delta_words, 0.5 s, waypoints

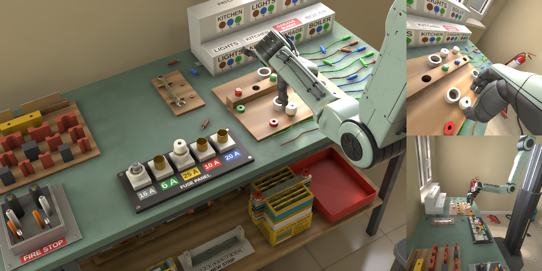R 201 889 1017, 0 100 0, 74 0 68, 48, tips 19 23 149, 30 89 150, 8 90 150, -14 49 80. Base. Camera 975, -4 71 70, 100 6 0

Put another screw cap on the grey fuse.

R down 40 near 1 close 8t500504500i500496500m500495499r501500500
